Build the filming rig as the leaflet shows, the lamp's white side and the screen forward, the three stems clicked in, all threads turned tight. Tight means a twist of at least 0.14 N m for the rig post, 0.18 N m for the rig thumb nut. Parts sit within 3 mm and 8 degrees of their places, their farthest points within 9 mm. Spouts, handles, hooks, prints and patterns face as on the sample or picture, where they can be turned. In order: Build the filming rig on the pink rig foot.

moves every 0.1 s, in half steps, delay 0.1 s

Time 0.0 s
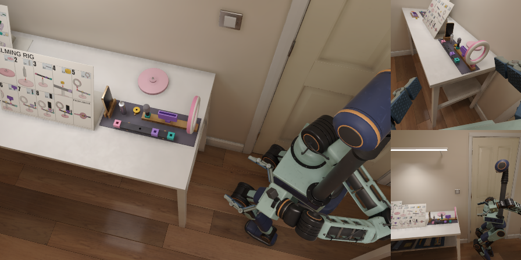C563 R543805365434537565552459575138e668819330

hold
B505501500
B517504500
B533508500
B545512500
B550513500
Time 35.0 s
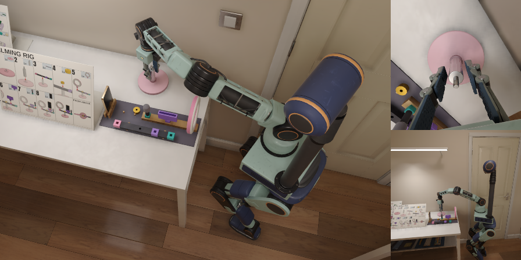C563 R462853504498600501551500586040e513765434

R500500500500386500500e511486514
R500500500500388500500
R500500500500390500500
R503498500500388500500
R500498500498388501500
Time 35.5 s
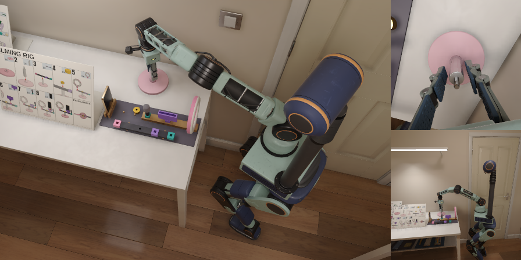C563 R461853504498600502442498581040e517759439

R500500500498388501500
R500500500500390500500e510492515
R500500500500388500500
R500500500500388500500
R501500502500388500500
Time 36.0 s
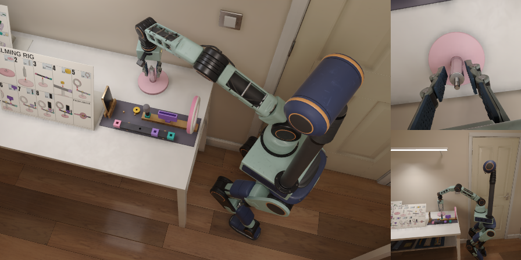C563 R461853504498600501400498500040e520757443

R500500500500388500500
R500500500500388500500
R500500500500388500500
R502500499500390500500
R500500500500390500500
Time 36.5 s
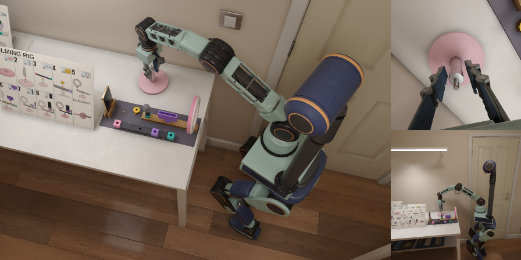C563 R461852504498600502450500413040e525754449

R500500500500388500500e511498520
R500500500500388500500
R500500500500388500500
R501500502499388498500
R500500500499388498500
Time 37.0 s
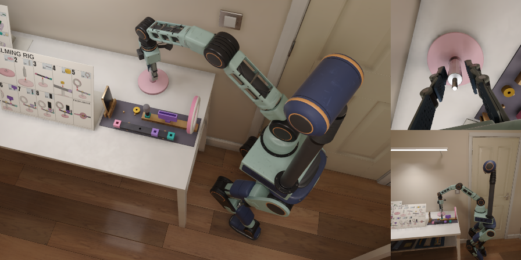C563 R461852504498600502559503419040e529753456

R500500500498390501500
R500500500498390501500
R500500500500388500500e511500517
R499502498500386500500
R500500500498390501500
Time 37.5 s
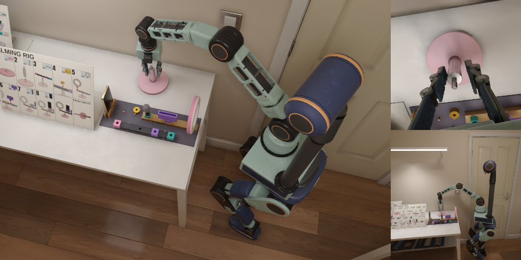C563 R461852504498600502599502511040e533754462

R501500502498400501471
R500500500500438500500
hold
R500500500
hold
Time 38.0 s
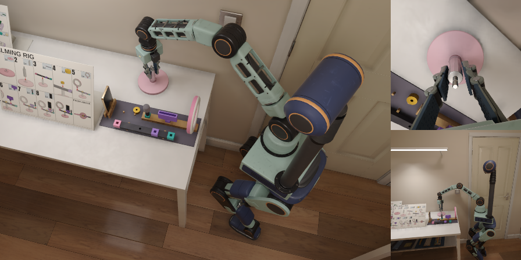C563 R461852504498600502577500564025e535754465

hold
R501500502500510500500
R501500502500552500500
R501500502500592500500
R501500502500610500500
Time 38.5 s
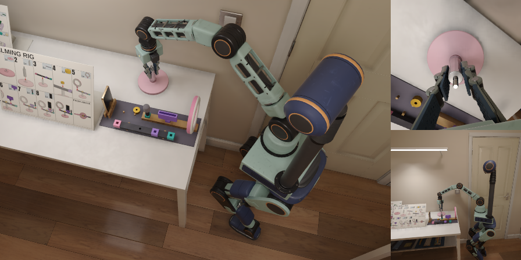C563 R461852504498600502586501551024e534754464

R503500503502612499500
R504500502502614499500
R504500502502614499500e482496471
R504500502502614499500
R506500501502614499500
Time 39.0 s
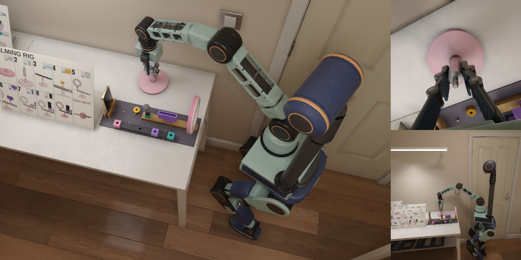C563 R461852504497600501582503443024e530753457

R506500501500614497500
R506500501500614497500
R507500499500614497500
R507500499500614497500
R507500499499614498500
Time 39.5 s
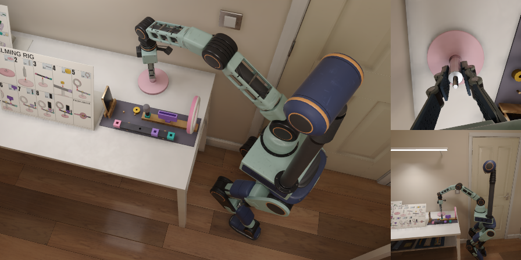C563 R460852505497600502502502400024e527753452

R507500497499614498500
R507500497497614497500e480510472
R506500495497614497500
R506500495499616498500
R506500495499614498500
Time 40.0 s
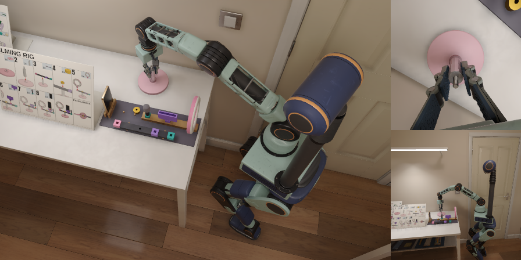C563 R461853505497600502409498458024e521756445

R503500495499612498500
R503500495499612498500
R502500493497612500500
R502498493497614500500
R501498494499614498500
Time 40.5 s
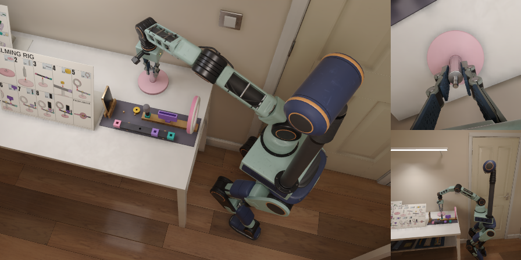C563 R461853505498600502413497549024e518758441

R501498494499614498500e482520478
R499498496500614500500
R499498496500612500500
R497498497500612500500
R497498497500612500500
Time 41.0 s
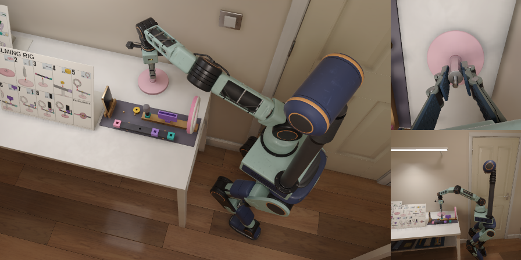C563 R462853504498600501510499600024e514763435

R499498498500612500500
R499498498500602500500e486520486
R499498498500562500500
R500498500
hold
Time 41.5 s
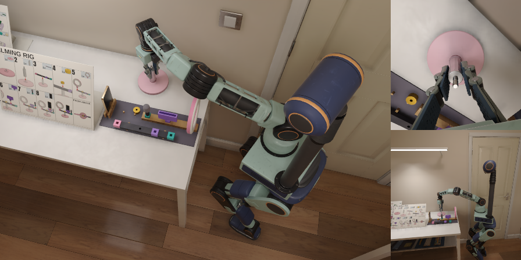C563 R462853504498600501577501563024e511767432

R500498500500500500500
hold
R500498500500500500516
hold
hold
hold
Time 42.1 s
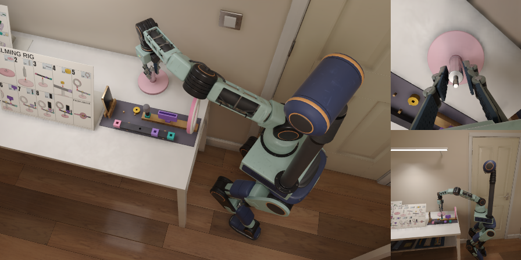C563 R462853504498600501578501562037e511766432

R500502500500490500500
R500502500500448500500
R501500502500408500500
R501498502500392500500
R500500500500388500500
